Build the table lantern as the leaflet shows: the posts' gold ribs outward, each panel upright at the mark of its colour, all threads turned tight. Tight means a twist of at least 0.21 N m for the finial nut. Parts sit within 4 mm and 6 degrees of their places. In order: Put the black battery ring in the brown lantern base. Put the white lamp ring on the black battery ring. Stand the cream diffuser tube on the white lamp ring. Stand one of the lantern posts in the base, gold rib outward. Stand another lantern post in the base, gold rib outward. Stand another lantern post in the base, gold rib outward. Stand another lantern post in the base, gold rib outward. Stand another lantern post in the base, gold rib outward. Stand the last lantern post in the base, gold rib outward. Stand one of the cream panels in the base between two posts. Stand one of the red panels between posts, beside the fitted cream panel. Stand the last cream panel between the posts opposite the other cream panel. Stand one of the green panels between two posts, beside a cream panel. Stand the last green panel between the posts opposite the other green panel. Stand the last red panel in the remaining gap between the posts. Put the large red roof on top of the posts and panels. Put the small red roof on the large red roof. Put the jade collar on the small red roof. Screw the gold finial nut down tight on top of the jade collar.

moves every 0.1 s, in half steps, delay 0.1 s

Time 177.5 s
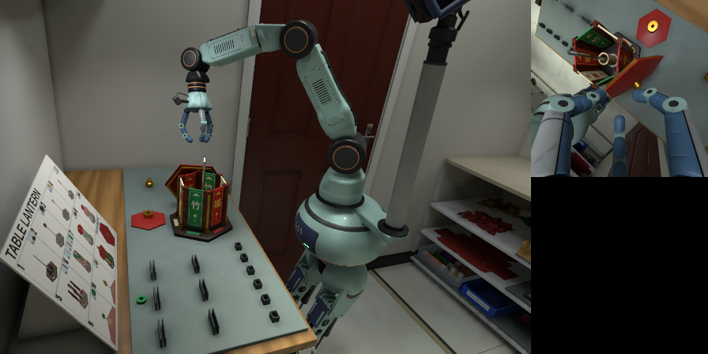C524 R458591521517591462462541583044t500470647i526515646m474515646e525505520

R493548545464518480500
R492548540465518482500
R493550535465516482500
R495552527466514484500
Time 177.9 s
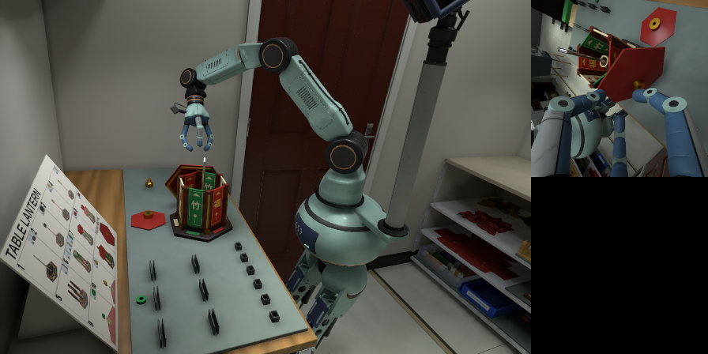C524 R456601529523574437481567571044t500470647i526515646m474515646e513519534

R497554521466516484500
R499556513467516485500
R500558504471514488500
R501558494472514489500
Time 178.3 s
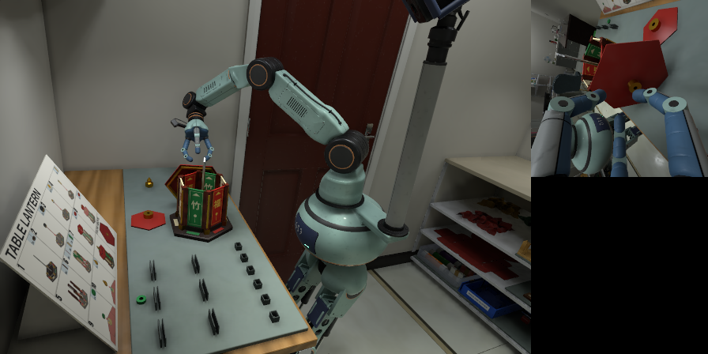C524 R455612534522552417498585553044t500470647i526515646m474515646e505536546

R503558486473512491500
R504550483480510494500
R503538486483508496500
R503524489489506497500
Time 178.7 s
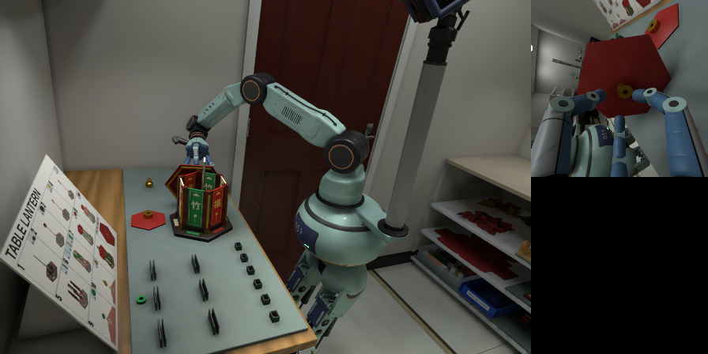C524 R456624531518533407509593535044t500470647i526515646m474515646e502549551

R503516493494504499500
R502508496
hold
hold
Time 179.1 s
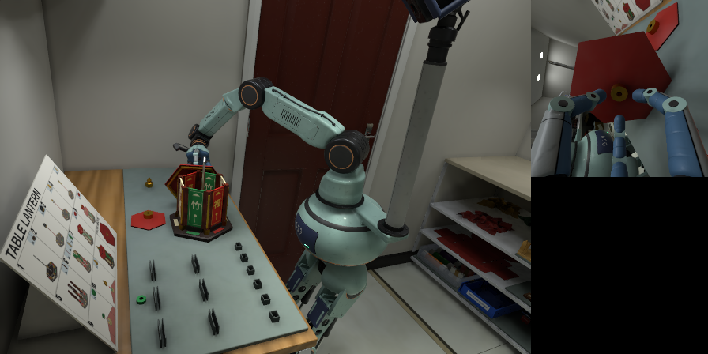C524 R456628529515528405511595530044t500470647i526515646m474515646e501553552

R500502488499500498500
R501506476
R501506471
R502506473
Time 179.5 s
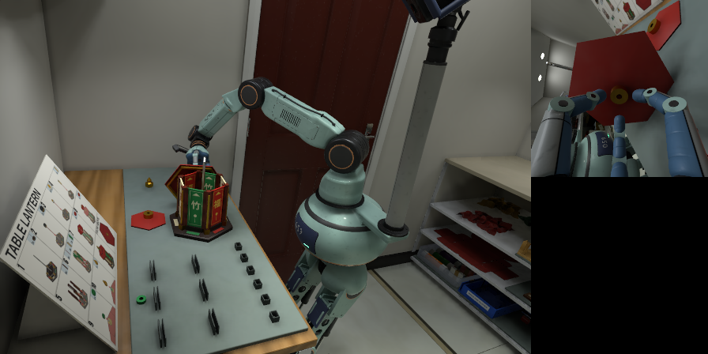C524 R456628527515527405511595529044t500470647i526515646m474515646e500552551

R502506480
R501504487
R501502494
hold
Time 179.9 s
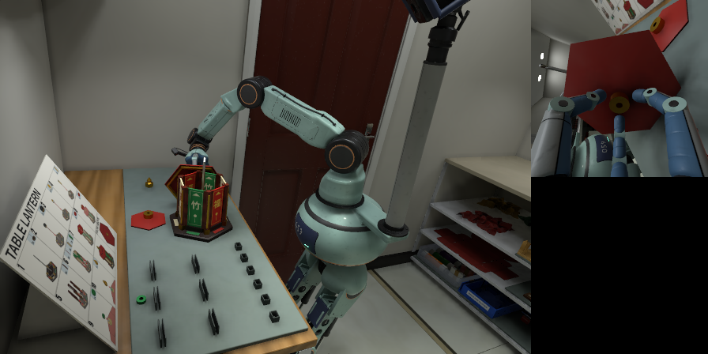C524 R456629522515527405511595529044t500470647i526515646m474515646e499551549

hold
Rt500505500i496498500m504498500
hold
Rt500505500m504498500
Rt500505500i496498500m504498500
